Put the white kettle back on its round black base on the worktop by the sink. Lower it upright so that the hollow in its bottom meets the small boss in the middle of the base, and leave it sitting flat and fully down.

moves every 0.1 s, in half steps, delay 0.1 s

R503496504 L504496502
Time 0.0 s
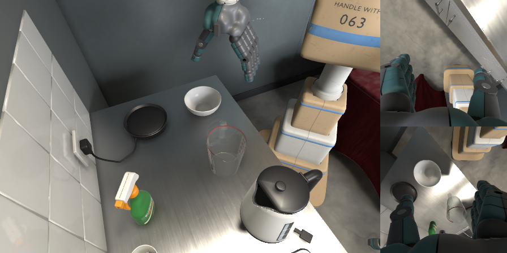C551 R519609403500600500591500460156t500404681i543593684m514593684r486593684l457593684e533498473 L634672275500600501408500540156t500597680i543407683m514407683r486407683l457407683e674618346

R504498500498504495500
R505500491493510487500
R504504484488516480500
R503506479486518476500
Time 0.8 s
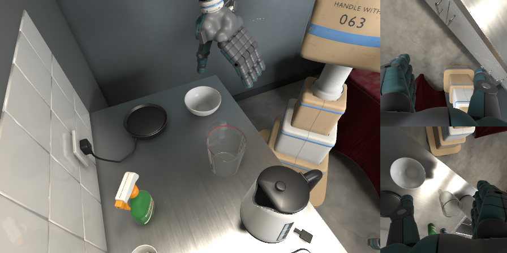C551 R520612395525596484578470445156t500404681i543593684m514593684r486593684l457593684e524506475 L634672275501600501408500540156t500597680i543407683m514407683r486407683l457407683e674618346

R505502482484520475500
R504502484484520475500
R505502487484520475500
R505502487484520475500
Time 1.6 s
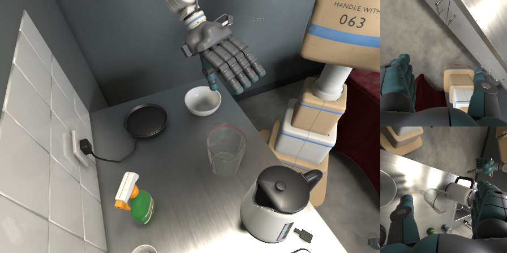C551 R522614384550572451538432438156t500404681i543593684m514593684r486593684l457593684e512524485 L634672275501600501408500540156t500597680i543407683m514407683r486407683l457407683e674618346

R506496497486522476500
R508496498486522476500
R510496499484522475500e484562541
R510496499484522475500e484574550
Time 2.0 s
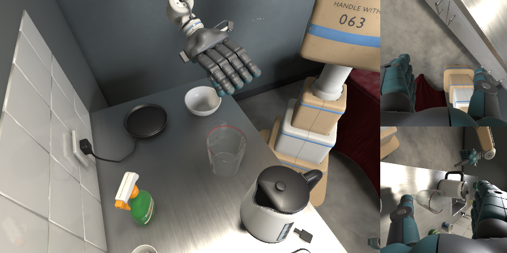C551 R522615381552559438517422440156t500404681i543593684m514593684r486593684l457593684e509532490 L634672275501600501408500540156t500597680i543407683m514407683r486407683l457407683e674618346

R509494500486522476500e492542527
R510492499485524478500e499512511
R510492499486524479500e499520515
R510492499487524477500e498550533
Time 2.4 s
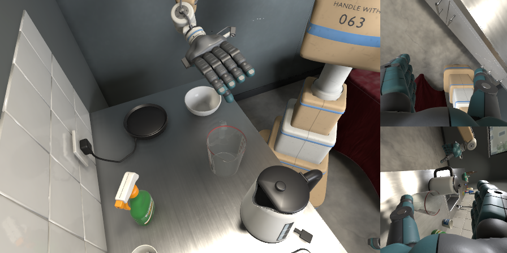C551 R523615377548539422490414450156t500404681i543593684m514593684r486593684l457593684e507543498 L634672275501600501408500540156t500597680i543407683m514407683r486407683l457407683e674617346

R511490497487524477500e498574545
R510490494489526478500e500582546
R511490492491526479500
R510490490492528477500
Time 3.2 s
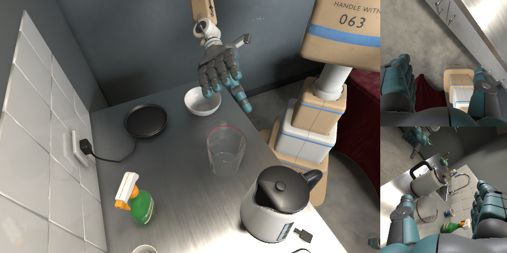C551 R525614368522517404445421473156t500404681i543593684m514593684r486593684l457593684e510578512 L634672275501600501408500540156t500597680i543407683m514407683r486407683l457407683e674618346

R509484480499528477500
R512486479501526478500e524600490
R511488476504524477500
R516488475505524475500
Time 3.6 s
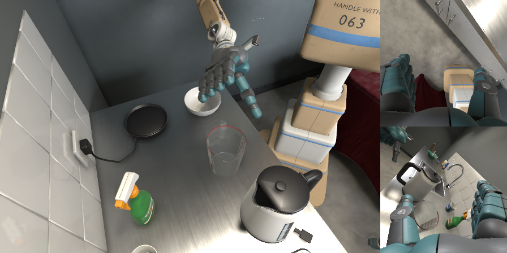C551 R526612362505515401428432486156t500404681i543593684m514593684r486593684l457593684e515601510 L634672275501600500408500540156t500597680i543407683m514407683r486407683l457407683e674617346

R515490469507524474500
R515490460508522473500
R516494450511518472500
R519498440514516471500
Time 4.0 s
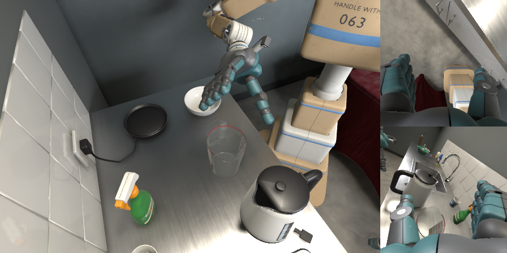C551 R528611353493521402414449496156t500404681i543593684m514593684r486593684l457593684e525626494 L634672275501600500408500540156t500597680i543407683m514407683r486407683l457407683e674618346

R522500435515516472500
R526500432517514473500
R528500431519514474500
R529500429519514474500
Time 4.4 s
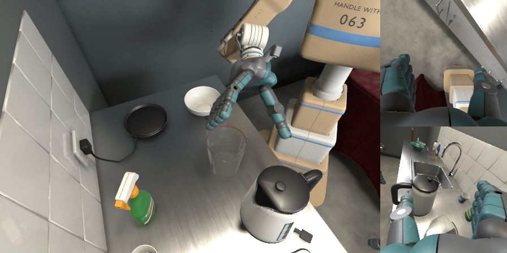C551 R532612339488532406406467500156t500404681i543593684m514593684r486593684l457593684e535641470 L634672275501600500408500540156t500597680i543407683m514407683r486407683l457407683e674618346

R531502430521514475500
R533502431522514476500
R536500435523516478500
R535500440525516479500
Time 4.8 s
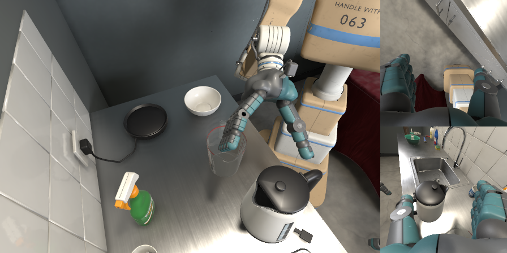C551 R539613324487549414401485506156t500404681i543593684m514593684r486593684l457593684e550644438 L634672275501600500408500540156t500597680i543407683m514407683r486407683l457407683e674618347

R532500445525518479500
R528502454525520484500
R524502465524520486500
R518502476523520487500
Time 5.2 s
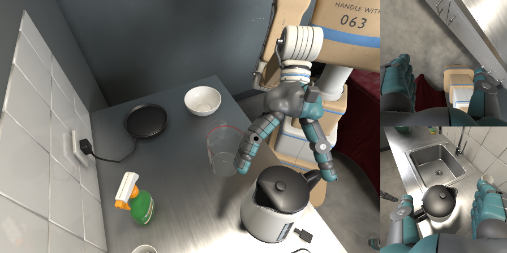C551 R545614312484566426402497518156t500404681i543593684m514593684r486593684l457593684e561636415 L634672275500600500408500540156t500597680i543407683m514407683r486407683l457407683e674618347

R509502487520516493500
R505502496515512494500
R502500501509508496500
R501498503
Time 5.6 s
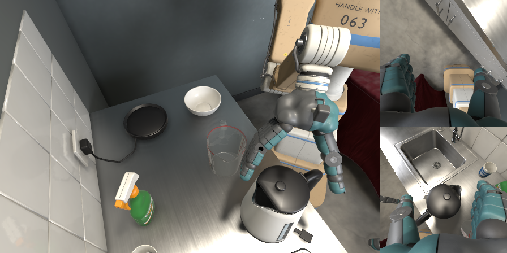C551 R547616309481576438404500529156t500404681i543593684m514593684r486593684l457593684e565629404 L634672275500600501408500540156t500597680i543407683m514407683r486407683l457407683e675618347

hold
hold
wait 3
R499494506
R499492506
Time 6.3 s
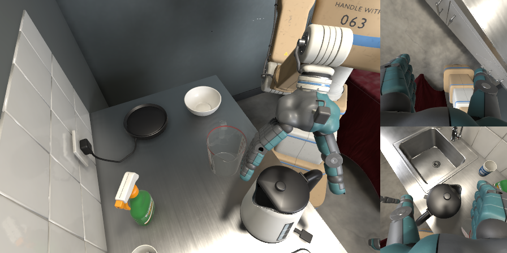C551 R547616309481577439404500529156t500404681i543593684m514593684r486593684l457593684e566628403 L634672275500600501408500540156t500597680i543407683m514407683r486407683l457407683e675618347

hold
hold
hold
R503514499
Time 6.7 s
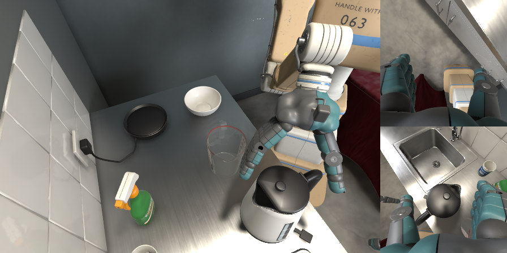C551 R547615309481577439404500529156t500404681i543593684m514593684r486593684l457593684e565628403 L634672275500600501408500540156t500597680i543407683m514407683r486407683l457407683e675618347

R505534496
R505552491
R503560490
R502568492
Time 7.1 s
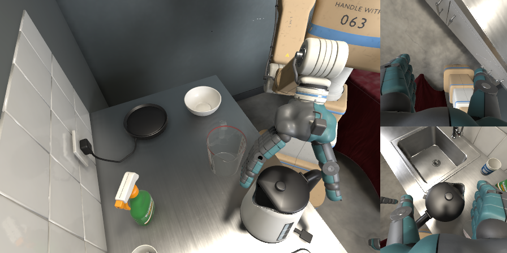C551 R548624307481577439404500529156t500404681i543593684m514593684r486593684l457593684e569631405 L634672275500600501408500540156t500597680i543407683m514407683r486407683l457407683e675618347

R498566495
R496558498
R495544502
R496530503
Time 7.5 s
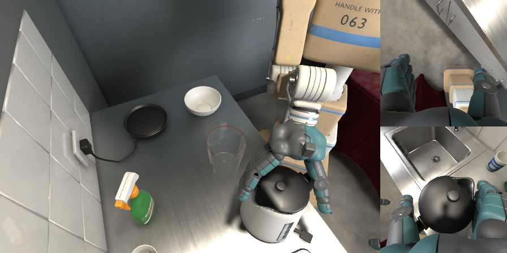C551 R547639305481577439404500529156t500404681i543593684m514593684r486593684l457593684e574637412 L634672275500600501408500540156t500597680i543407683m514407683r486407683l457407683e675618347

R499518502
hold
hold
hold
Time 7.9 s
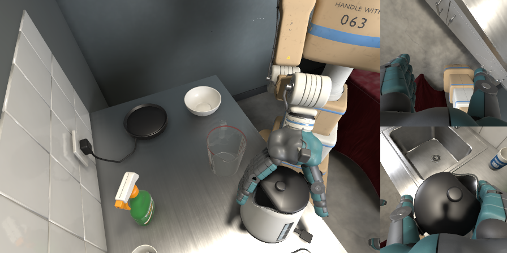C551 R547641305481577439404500530156t500404680i543593684m514593684r486593684l457593684e574638413 L634672275500600501408500540156t500597680i543407683m514407683r486407683l457407683e674618347

Rt500502500i500498500m500498500r500498500l500498500
Rt500505500i500495500m500495500r500495500l500495500
hold
Rt500504500i500496500m500496500r500496500l500496500
R500498504t500504500i500496500m500496500r500496500l500496500
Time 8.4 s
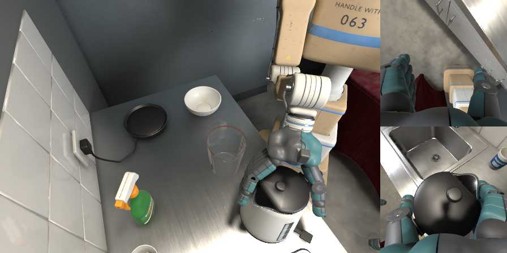C551 R547642305481577439405500530154t500408681i543588684m514588684r486588684l457588684e574638413 L634672275500600501408500540156t500597680i543407683m514407683r486407683l457407683e674618347

Rt500504500i500496500m500496500r500496500l500496500
Ri500496500m500496500r500496500l500496500
Rt500503500i500496500m500496500r500496500l500496500
Rt500503499i500496499m500496499r500496499l500496499
Rt500503499i500496499m500496499r500496499l500496499
Rt500503500i500496500m500496500r500496500l500496500
Rt500504499i500495500m500495500r500495500l500495500
Rt500504499i500494500m500494500r500499500l500494500
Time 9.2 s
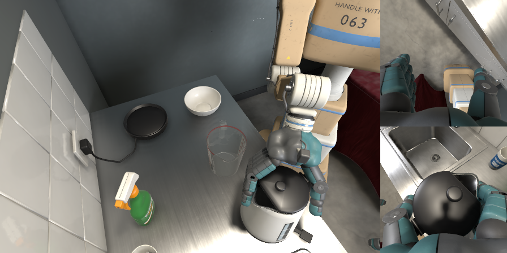C551 R547642305481577439405500530138t500415681i543579683m514579683r486579683l457579683e574638413 L634672275500600501408500540156t500597680i543407683m514407683r486407683l457407683e675618347

Rt500504500
Rt500505500i500495500m500495500l500495500
Rt500505500i500494500m500494500l500494500
Rt500505500
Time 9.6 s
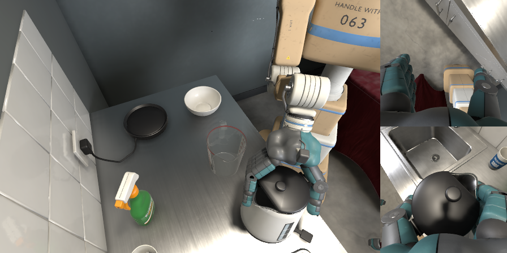C551 R547642305481577439404500530131t500419680i543576683m514576683r486576683l457576683e574638413 L634672275500600501408500540156t500597680i543407683m514407683r486407683l457407683e675618347

Rt500505500i500494500m500494500l500494500
Rt500505500i500494500m500494500l500494500
Rt500505500
Rt500501500i500494500m500494500l500494500
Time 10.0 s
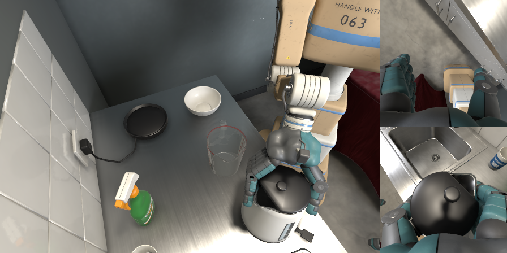C551 R547642305481577439404500530123t500425680i543574683m514574683r486574683l457574683e574638413 L634672275500600501408500540156t500597680i543407683m514407683r486407683l457407683e675618347

hold
Ri500494500m500494500l500494500
hold
Rt500502501i500498501m500498501r500498501l500498501
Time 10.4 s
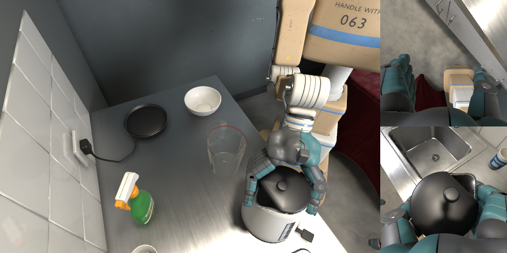C551 R547642305481577439404500530123t500424680i543573683m514573683r486573683l457573683e574638413 L634672275500600501408500540156t500597680i543407683m514407683r486407683l457407683e675618347

Rt500510502i500495501m500495501r500495501l500495501
Rt500519502i500491501m500491501r500492501l500491501
Rt500525501i500489501m500489501r500489501l500489501
Rt500524501r500489501l500489501
Rr500489501l500489501
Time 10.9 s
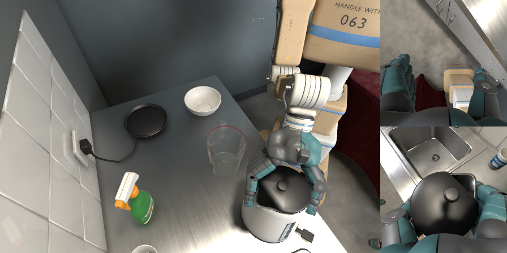C551 R547642305481577439404500529121t500426680i543573683m514573683r486573683l457573683e574638413 L634672275500600501408500540156t500597680i543407683m514407683r486407683l457407683e675618347

hold
hold
R500492504
R500486504
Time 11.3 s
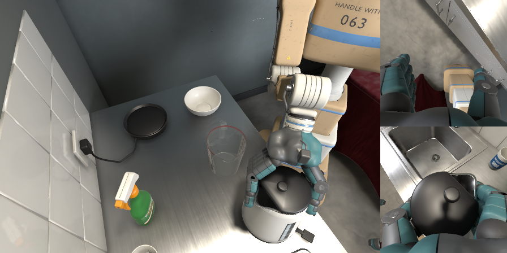C551 R547642305481577439404500530120t500426680i543573683m514573683r486573683l457573683e574638413 L634672275500600501408500540156t500597680i543407683m514407683r486407683l457407683e675618347

R500478504
R501468503
R501458503
R503458504
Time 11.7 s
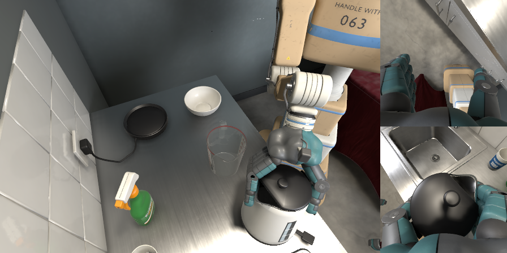C551 R547639305481577439404500530120t500427680i543573683m514573683r486573683l457573683e574638412 L634672275500600501408500540156t500597680i543407683m514407683r486407683l457407683e675618347

R502464505
R502476505
hold
hold
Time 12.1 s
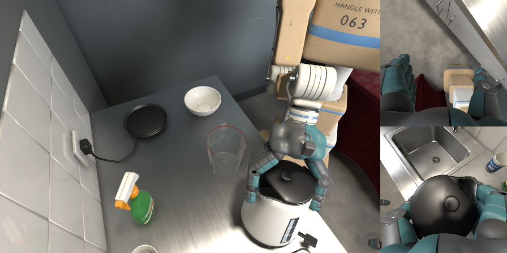C551 R547635305481577439404499530120t500427680i543572683m514572683r486572683l457572683e573636410 L634672275500600501408500540156t500597680i543407683m514407683r486407683l457407683e675618347

R502488505498500499500
hold
R502484505499498497500
R498474504501496498500
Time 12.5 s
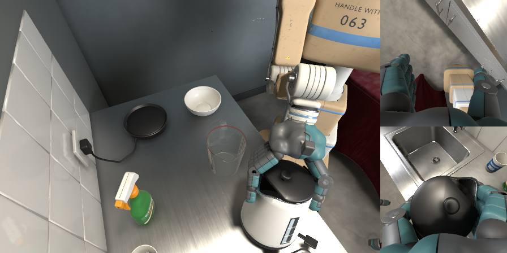C551 R547635305481577438404500529120t500427680i543572683m514572683r486572683l457572683e572636410 L634672275500600501408500540156t500597680i543407683m514407683r486407683l457407683e675618347

R492458502500492500500
R487444502498488499500
R477434505499486497500
R466424509501484498500
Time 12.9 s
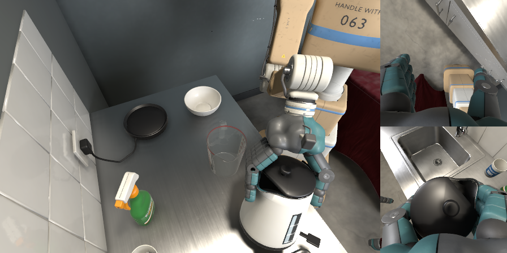C551 R545628305485576437403500523120t500427680i543572683m514572683r486572683l457572683e566633409 L634672275500600501408500540156t500597680i543407683m514407683r486407683l457407683e675618347

R449418511500484500500
R436412513498484499500
R425412516498484499500
R421416523500486500500
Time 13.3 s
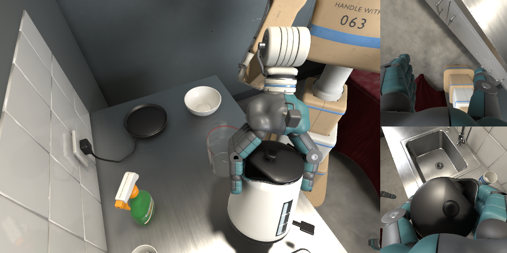C551 R532610306494576436400500509120t500427680i543572683m514572683r486572683l457572683e541618408 L634672275500600501408500540156t500597680i543407683m514407683r486407683l457407683e675618347

R419420531500486500500
R420428538499486497500
R419436547498486499500
R416446557500488500500
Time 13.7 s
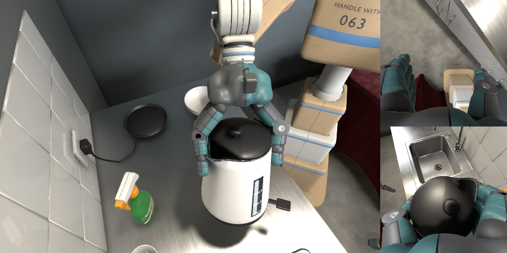C551 R514597313502576436400500498120t500427680i543572683m514572683r486572683l457572683e521603416 L634672275501600501408500540156t500597680i543407683m514407683r486407683l457407683e675619347

R421458566500488500500
R424470572498488499500
R426480578498488499500
R426488581500490500500
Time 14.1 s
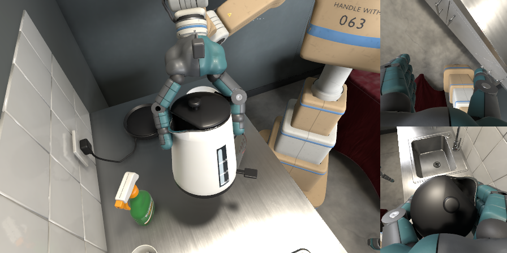C551 R498593326507576436401500489120t500427680i543572683m514572683r486572683l457572683e510596428 L634672275501600501409500540156t500597680i543407683m514407683r486407683l457407683e675619347

R431494581500490500500
R432500583500492500500
R433504584500492500500
R435508585500492500500
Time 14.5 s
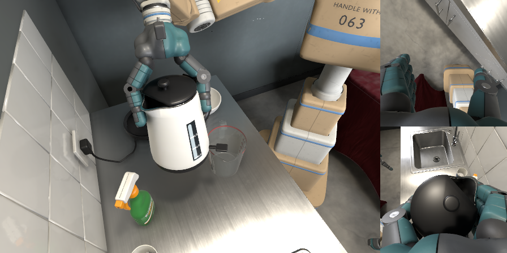C551 R481595344512576437402500481120t500427680i543572683m514572683r486572683l457572683e500588452 L634672275501600501409500540156t500597680i543407683m514407683r486407683l457407683e675618347

R439510583500494500500
R441514584501496498500
R441518586501496498500
R442522589502494501500
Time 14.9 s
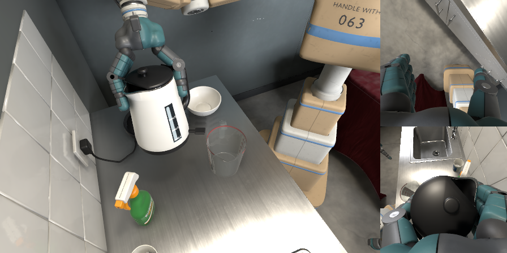C551 R468600359515576437403500477119t500427680i543572683m514572683r486572683l457572683e498584465 L634672275501600501409500540156t500597680i543407683m514407683r486407683l457407683e675618347

R446524587
R451526585500496500500
R452528588501496498500
R455530591
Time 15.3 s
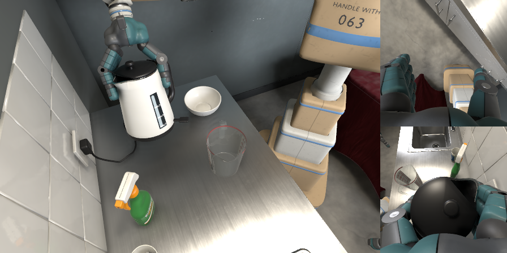C551 R456608377518576438404500472119t500427680i543572683m514572683r486572683l457572683e499579478 L634672275501600501409500540156t500597680i543407683m514407683r486407683l457407683e675618347

R457532591502498501500
R463534589502498501500
R468536583500498500500
R475536575501498498500
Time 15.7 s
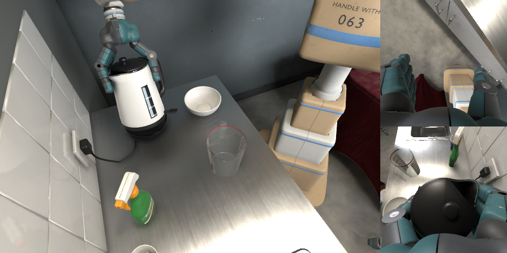C551 R445617395519576438404500470119t500427680i543572683m514572683r486572683l457572683e500576486 L634672275501600501409500540156t500597680i543407683m514407683r486407683l457407683e675618346

R482532563503498499500
R494528545502498501500
R503526529
R506518519500498500500
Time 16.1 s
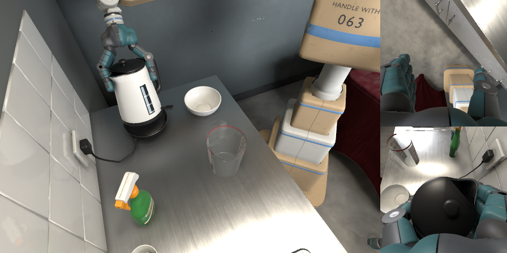C551 R441627406520576439405500469119t500427680i543572683m514572683r486572683l457572683e501578489 L634672275501600501409500540156t500597680i543407683m514407683r486407683l457407683e675618346

R506506515
hold
hold
hold
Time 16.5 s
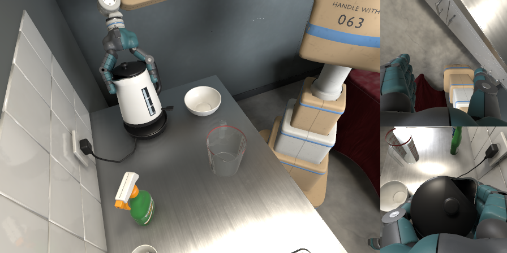C551 R440630408521576439405500468119t500427680i543572683m514572683r486572683l457572683e501580489 L634672275501600501409500540156t500597680i543407683m514407683r486407683l457407683e675618346

hold
hold
hold
hold
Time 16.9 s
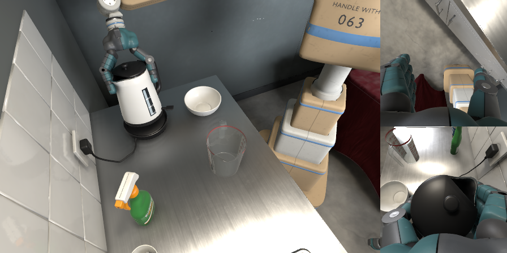C551 R440630408521576439405500468119t500427680i543572683m514572683r486572683l457572683e501580489 L634672275501600501409500540156t500597680i543407683m514407683r486407683l457407683e675618346

hold
hold
R507490508
R508490511
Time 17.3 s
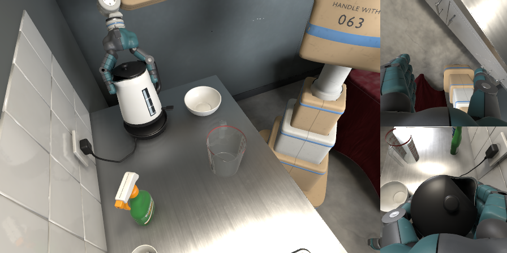C551 R440630408521576439405500468119t500427680i543572683m514572683r486572683l457572683e501580489 L634672275501600501409500540156t500597680i543407683m514407683r486407683l457407683e675618346

R508494514
R508494514
R508496514
R508496511
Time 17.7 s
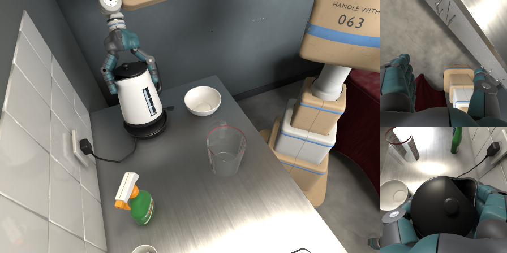C551 R441632409521576439405500468119t500427680i543572683m514572683r486572683l457572683e501580490 L634672275501600501408500540156t500597680i543407683m514407683r486407683l457407683e675618346

R507496508
R508494507
R506494506
R508494507
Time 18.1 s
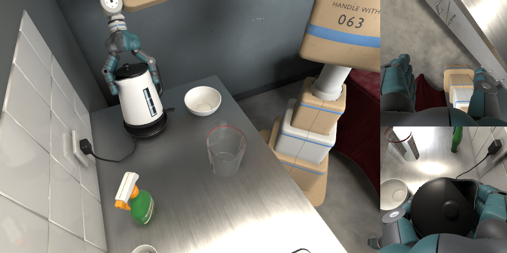C551 R441633410521576439405500468119t500427680i543572683m514572683r486572683l457572683e502580491 L634672275501600501408500540156t500597680i543407683m514407683r486407683l457407683e675618346

R506494506
hold
R507492504
R508492507
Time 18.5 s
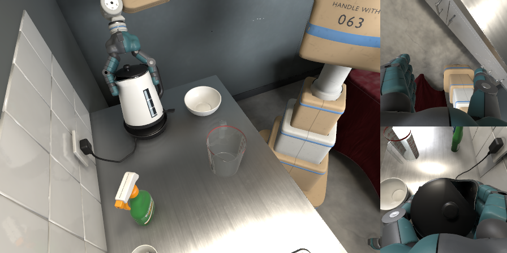C551 R441634410521576439405500468119t500427680i543572683m514572683r486572683l457572683e502581491 L634672275501600501408500540156t500597680i543407683m514407683r486407683l457407683e675618346

R507492508
R506490506
R507492504
R506494506
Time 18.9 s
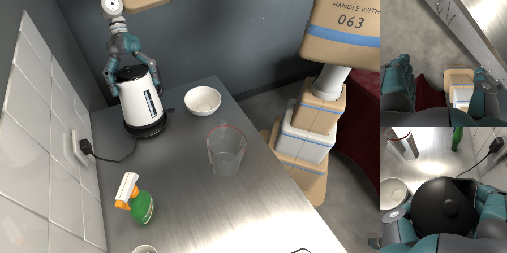C551 R441635410521576439405500468119t500427680i543572683m514572683r486572683l457572683e502582491 L634672275501600501408500540156t500597680i543407683m514407683r486407683l457407683e675618346

R505494507
R506492506
R507488504
hold
